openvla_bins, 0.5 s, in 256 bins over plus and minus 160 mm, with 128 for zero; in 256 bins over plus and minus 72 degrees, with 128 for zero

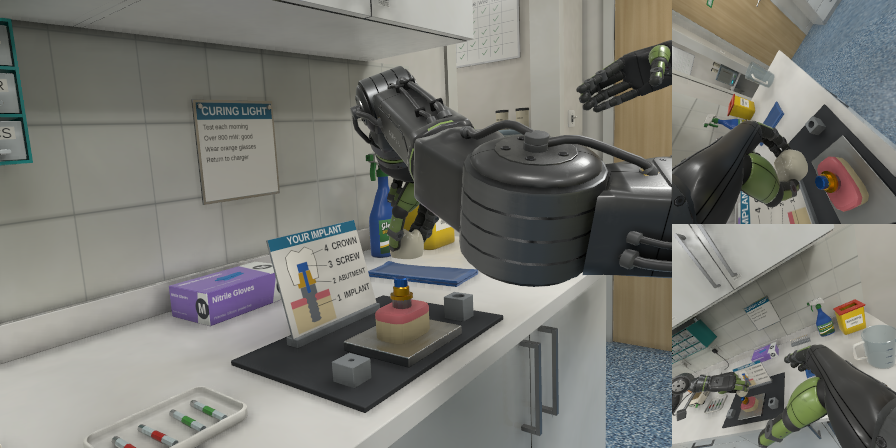R 454 -223 845, -72 57 -40, -53 -7 85, 96, tips 15 -12 123, 21 106 124, 4 106 125, -13 107 122, -28 104 102. L 103 21 762, -19 91 36, -64 16 -75, 38, tips 15 -20 124, 23 -73 125, 6 -73 125, -10 -42 56, -22 -42 51. Camera 292, -7 -99 -14

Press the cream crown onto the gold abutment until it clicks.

128 128 128 128 128 128 255 128 128 128 128 128 128 128 128 128 128 128 128 128 128 128 117 144 109 128 130 128 63 128 128 128 128 128 128 128 128 128 128 128 128 128 128 128
